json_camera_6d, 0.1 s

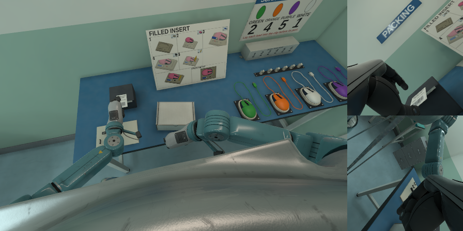R 2 98 578, -10 15 98, -96 24 -13, 0, tips 21 44 80, 18 48 125, 6 44 74. L -246 -47 686, -16 -28 95, 16 94 30, 24, tips 15 -20 124, 15 -73 125, 6 -44 74. Base. Head -13 62. Camera 686, 0 -47 -88
{"right": {"position": [0.002, 0.098, 0.578], "rotation": [0.261, 0.957, -0.124, -0.960, 0.245, -0.134], "gripper": 0.000, "thumb": [0.021, 0.044, 0.080], "index": [0.018, 0.048, 0.125], "middle": [0.006, 0.044, 0.074]}, "left": {"position": [-0.246, -0.047, 0.686], "rotation": [0.974, -0.201, 0.105, 0.161, 0.940, 0.302], "gripper": 0.024, "thumb": [0.015, -0.020, 0.124], "index": [0.015, -0.073, 0.125], "middle": [0.006, -0.044, 0.074]}, "base": [0.000, 0.000, 0.000], "head": [-0.224, 1.082]}

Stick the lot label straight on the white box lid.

{"right": {"position": [0.002, 0.098, 0.578], "rotation": [0.261, 0.957, -0.124, -0.960, 0.245, -0.134], "gripper": 0.000, "thumb": [0.021, 0.044, 0.080], "index": [0.017, 0.049, 0.125], "middle": [0.006, 0.043, 0.074]}, "left": {"position": [-0.248, -0.051, 0.698], "rotation": [0.974, -0.200, 0.104, 0.161, 0.940, 0.301], "gripper": 0.023, "thumb": [0.016, -0.020, 0.124], "index": [0.015, -0.074, 0.125], "middle": [0.006, -0.043, 0.074]}, "base": [0.000, 0.000, 0.000], "head": [-0.224, 1.082]}
